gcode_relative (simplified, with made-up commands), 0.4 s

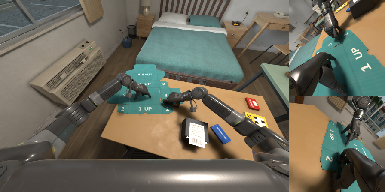R 415 -185 799, 4 10 -99, 32 94 11, 28, tips 16 17 106, 16 76 108, 6 44 75, -10 40 66, -21 39 59. L 474 12 812, 1 0 -100, -16 99 0, 73, tips 15 13 123, 15 -106 123, 6 -44 75, -10 -40 66, -21 -39 60. Base. Head 0 54. Camera 69 -1 1411, 57 0 -82, 0 -100 0

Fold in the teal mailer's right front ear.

T1 G91 G1 X0.4 Y10.3 Z0.3 A0.6 B-0.1 C0.2 S27.8
T2 G91 G1 X-0.4 Y0.1 Z0.3 A0.0 B0.0 C0.0 S58.0
T2 M100 (thumb) 1.0 -1.5 0.2
